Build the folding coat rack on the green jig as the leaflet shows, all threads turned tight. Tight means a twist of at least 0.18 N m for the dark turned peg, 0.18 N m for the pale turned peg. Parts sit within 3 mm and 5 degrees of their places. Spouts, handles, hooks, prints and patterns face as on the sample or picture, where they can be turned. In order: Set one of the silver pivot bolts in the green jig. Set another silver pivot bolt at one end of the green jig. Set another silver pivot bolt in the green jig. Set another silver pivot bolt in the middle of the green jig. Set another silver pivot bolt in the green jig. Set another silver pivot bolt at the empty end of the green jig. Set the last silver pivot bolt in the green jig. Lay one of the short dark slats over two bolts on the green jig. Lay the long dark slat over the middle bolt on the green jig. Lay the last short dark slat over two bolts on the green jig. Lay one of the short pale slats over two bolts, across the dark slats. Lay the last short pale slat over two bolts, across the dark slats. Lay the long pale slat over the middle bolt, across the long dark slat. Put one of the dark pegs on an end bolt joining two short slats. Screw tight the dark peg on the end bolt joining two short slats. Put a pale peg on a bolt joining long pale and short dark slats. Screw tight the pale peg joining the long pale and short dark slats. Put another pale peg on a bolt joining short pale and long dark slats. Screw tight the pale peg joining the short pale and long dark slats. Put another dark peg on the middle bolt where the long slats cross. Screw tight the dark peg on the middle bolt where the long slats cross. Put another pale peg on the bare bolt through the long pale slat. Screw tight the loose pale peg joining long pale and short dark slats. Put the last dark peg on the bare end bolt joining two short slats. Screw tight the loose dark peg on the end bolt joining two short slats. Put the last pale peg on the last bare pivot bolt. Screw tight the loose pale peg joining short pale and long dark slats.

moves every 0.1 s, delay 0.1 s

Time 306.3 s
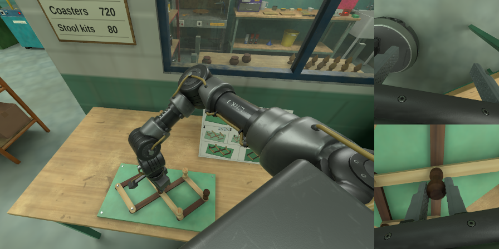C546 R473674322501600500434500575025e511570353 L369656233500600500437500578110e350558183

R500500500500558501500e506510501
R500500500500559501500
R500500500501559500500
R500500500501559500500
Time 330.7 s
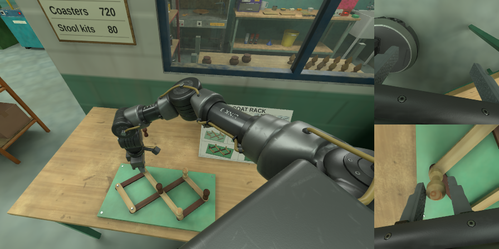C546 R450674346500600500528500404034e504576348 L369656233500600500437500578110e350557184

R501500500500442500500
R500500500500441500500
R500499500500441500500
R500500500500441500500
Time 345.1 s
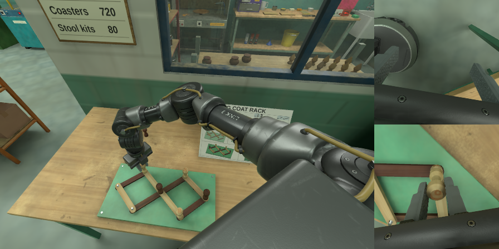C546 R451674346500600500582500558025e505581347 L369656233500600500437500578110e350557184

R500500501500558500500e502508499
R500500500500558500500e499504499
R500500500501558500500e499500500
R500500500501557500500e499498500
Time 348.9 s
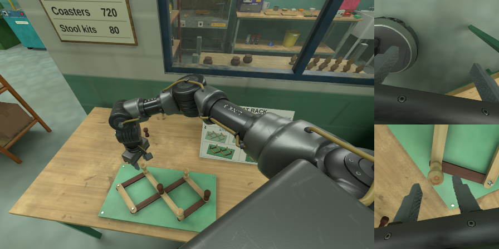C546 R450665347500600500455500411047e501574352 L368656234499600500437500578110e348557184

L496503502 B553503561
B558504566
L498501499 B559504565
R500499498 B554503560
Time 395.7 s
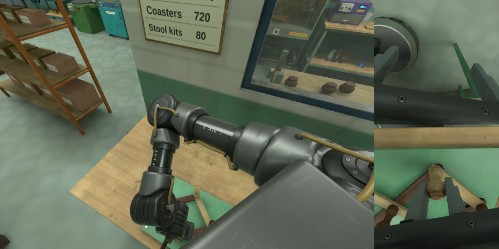C546 R493674280500600500411500545025e490581335 L369656233500600500437500578110e350557183

R499500500500559500500
R499500500500559501500
R499500500500559501500e501501501
R499500500500558501500
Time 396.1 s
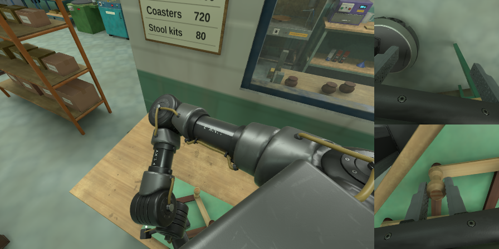C546 R493674279501600500474500597025e491581336 L369656233500600500437500578110e350557184

R499500501500559501500
R499500501500559501500
R499500501500559501500
R499500501501559501500e498500499
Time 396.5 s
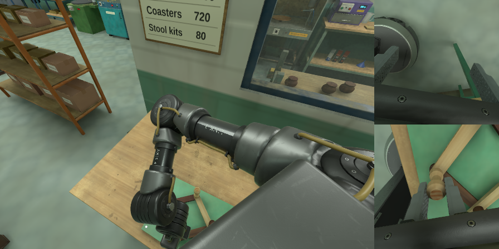C546 R493674279500600499545500589025e492582336 L369656233500600500437500578110e350557184

R499500501501559500500
R499500501501559500500
R499500501500559500500
R500500501500559501500
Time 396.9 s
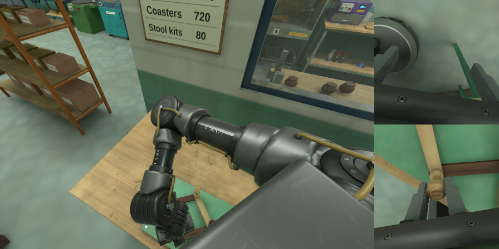C546 R493674280501600500599499516025e492583337 L369656233500600500437500578110e350557184

R500500501500559501500e501501499
R500500501501559501500
R499500501500559500500
R499500501500558500500
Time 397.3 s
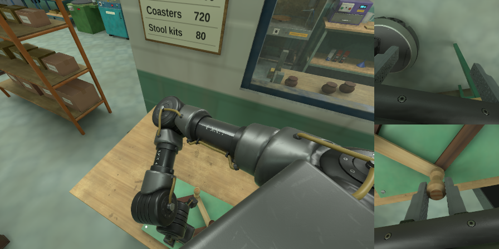C546 R493674280500600500579500438025e493584337 L369656233500600500437500578110e350557184

R499500501500555500500
R500500501500536501500
R500500501501515501500
hold
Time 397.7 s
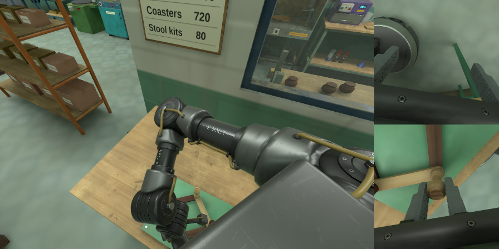C546 R493674279500600499537499407025e494585337 L369656233500600500437500578110e350557184

hold
hold
R499500501500477500510e497496499
R499500501500454500509
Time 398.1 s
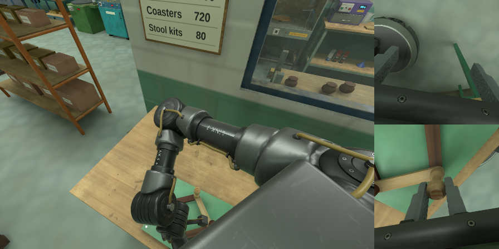C546 R493674280500600500539500408025e494585337 L369656233500600500437500578110e350557184

R500500500501442501500
R500500500501441501500
R500500500500441500500
R500500500500441500500e498496500
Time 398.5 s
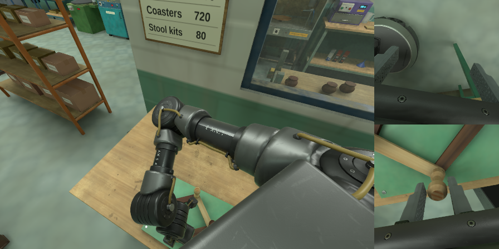C546 R493674280500600500597500474034e493584336 L369656233500600500437500578110e351557184

R501500500500442501500
R501500500500441501500
R500500500500441500500
R500500500501442500500
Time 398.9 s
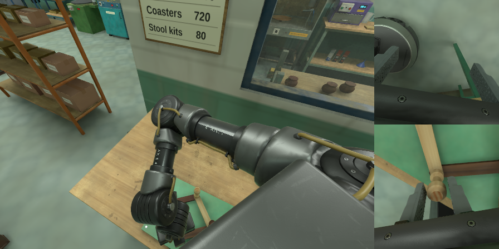C546 R493674280500600500584500554034e492583336 L369656233500600500437500578110e350557183

R500499500501442500500e496496498
R500499500500441500500
R500500500500441500500
R501501500500442500500e498497500
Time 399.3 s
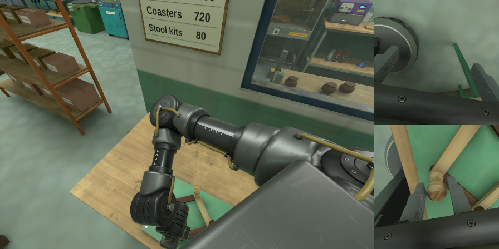C546 R493674280500600500527500596034e491582336 L369656233500600500437500578110e350557184

R501500500500442500500
R500500500500441500500
R500500500500441500500
R500500500500441500500
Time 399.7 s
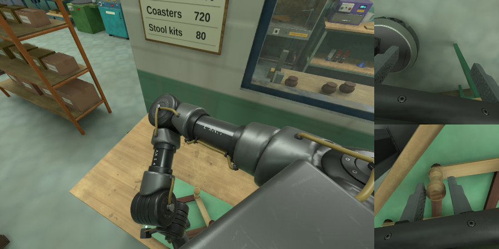C546 R493674280500600500447500585034e491581336 L369656233500600500437500578110e350557184

R500499500500441500500e497496498
R500500500500441500500
R500500500500441500500
R500500500500442500500
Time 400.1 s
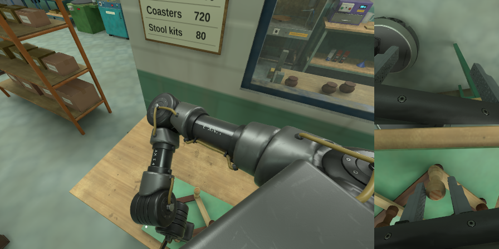C546 R493674280500600500400500507034e490580335 L369656233500600500437500578110e350557184

R501500500500441500500
R501500500500442500500e498497499
R500500500500441500500
R500500500500449500466
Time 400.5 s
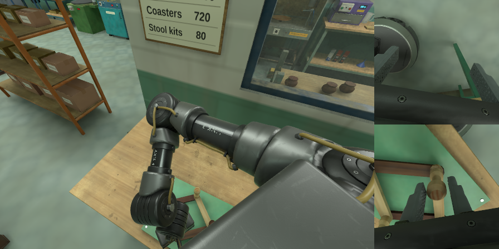C546 R493674279500600500427500431034e489579335 L369656233500600500437500578110e350557183

R500500500500487500500
R500500500500530500500e499499499
R500500500500554500500
R500500500500559500500
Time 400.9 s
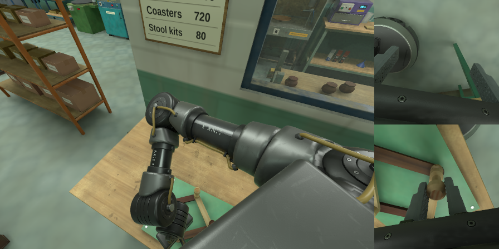C546 R493674279500600500422500438025e489579335 L369656233500600500437500578110e350558183

R500500500500559501500
R500500500500559501500
R500500500500559501500e501501502
R499500500500559501500
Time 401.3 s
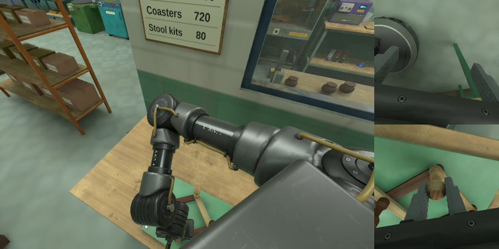C546 R493674280500600500401500517025e490581335 L369656233500600500437500578110e350557184

R499500500500558501500
R499500500500559501500
R499500501500558501500
R499500501500559501500e502502501
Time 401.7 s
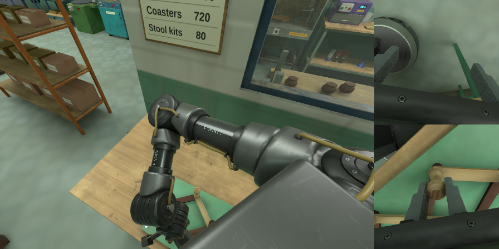C546 R493674279500600500446500584025e490581335 L369656233500600500437500578110e350557184

R499500501500559501500
R499500501500559501500
R499500501500558500500e500499500
R499500501500558500500
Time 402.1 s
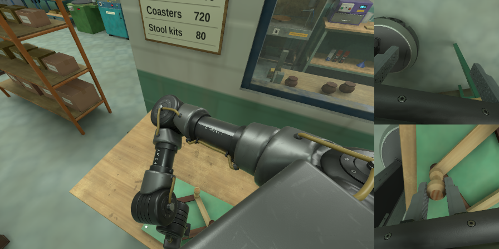C546 R493674279500600499526501596025e492583336 L369656233500600500437500578110e350557184

R499500501501559500500
R500500500501559500500
R500500500501559501500
R500500501500559501500
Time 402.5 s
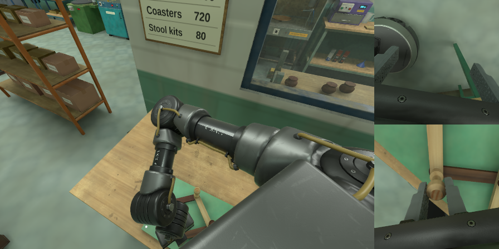C546 R493674279500600500593500536025e492583336 L369656233500600500437500578110e350557184

R499500501500559500500
R499500501500559500500e500500500
R499500500500559500500
R500500501500559501500
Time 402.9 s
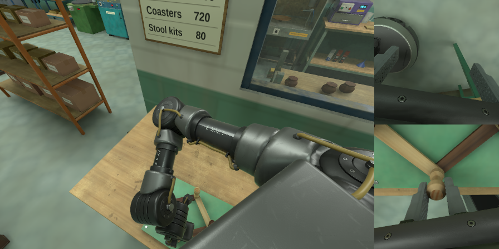C546 R493674279500600500594500465025e493584336 L369656233500600500437500578110e350557183

R500500501500559501500
R499500501500555501500
R499500501500536500500e499499499
R499500501501515500500
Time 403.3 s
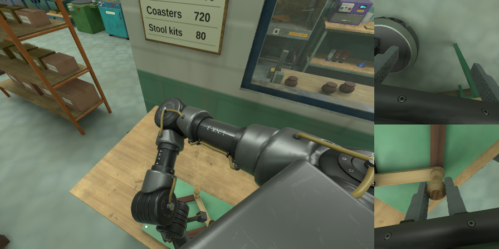C546 R493674279500600499541499409025e494586337 L369656233500600500437500578110e350557184

hold
hold
hold
R500500501500476501510
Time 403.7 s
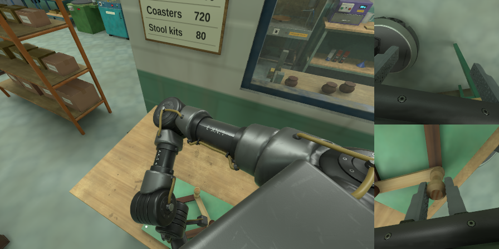C546 R493674280501600500535500406025e493585337 L369656233500600500437500578110e350557184

R500500501500453501509
R500500500500441501500
R500500500501441501500
R500500500501442500500e496497498
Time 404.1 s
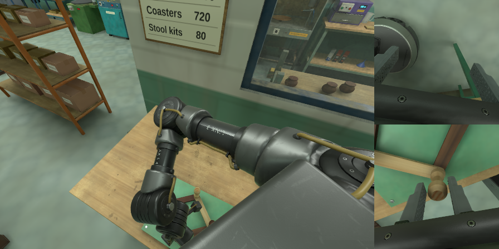C546 R493674279500600500584500445034e494585337 L369656233500600500437500578110e350557183

R500500500501442500500
R500500500500441500500
R501500500500441500500e498497500
R501500500500441500500
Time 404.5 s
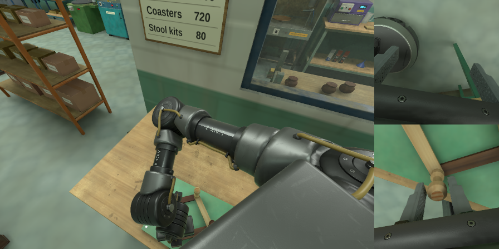C546 R493674280500600500597500525034e493584336 L369656233500600500437500578110e350557184

R500500500500441500500
R500500500500442500500e498496500
R500499500500442500500
R500499500500441500500
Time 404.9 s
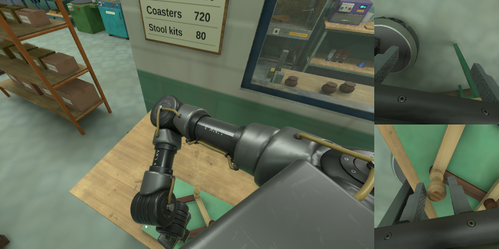C546 R493674280500600500537500593034e491582336 L369656233500600500437500578110e350557184

R500500500500441500500
R500500500500441501500
R501500500500441501500e498497499
R501500500500442500500
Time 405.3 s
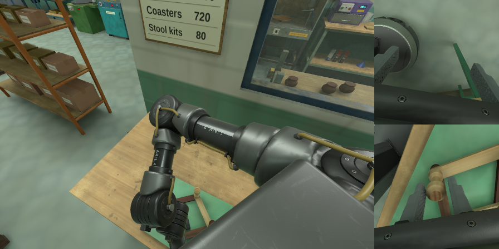C546 R493674280500600500466500594034e491582336 L369656233500600500437500578110e350557183

R500500500500441500500
R500500500500441500500
R500500500500441500500
R500500500500441500500e497495498
